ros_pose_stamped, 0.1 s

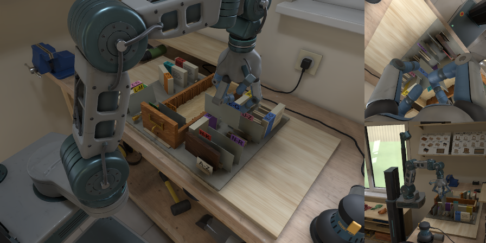R 423 -310 212, 7 -2 -100, 16 99 -1, 40, tips 0 -31 159, 21 0 124, 0 28 158, -21 0 124. Base. Camera -105 -494 604, 63 42 -65, 57 -82 2
pose: {position: {x: 0.4226, y: -0.3096, z: 0.2117}, orientation: {x: 0.081, y: 0.996, z: -0.008, w: 0.037}}
gripper: {position: 0.0402}
thumb: {thumb_x: 0.0000, thumb_y: -0.0311, thumb_z: 0.1587}
index: {index_x: 0.0208, index_y: 0.0000, index_z: 0.1242}
middle: {middle_x: 0.0000, middle_y: 0.0282, middle_z: 0.1575}
ring: {ring_x: -0.0208, ring_y: 0.0000, ring_z: 0.1242}
base: {forward: 0.0000, left: 0.0000, turn_left: 0.000}

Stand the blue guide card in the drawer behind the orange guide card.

pose: {position: {x: 0.4270, y: -0.2557, z: 0.2116}, orientation: {x: 0.081, y: 0.996, z: 0.008, w: 0.026}}
gripper: {position: 0.0256}
thumb: {thumb_x: 0.0000, thumb_y: -0.0278, thumb_z: 0.1576}
index: {index_x: 0.0208, index_y: 0.0000, index_z: 0.1248}
middle: {middle_x: 0.0000, middle_y: 0.0226, middle_z: 0.1554}
ring: {ring_x: -0.0208, ring_y: 0.0000, ring_z: 0.1248}
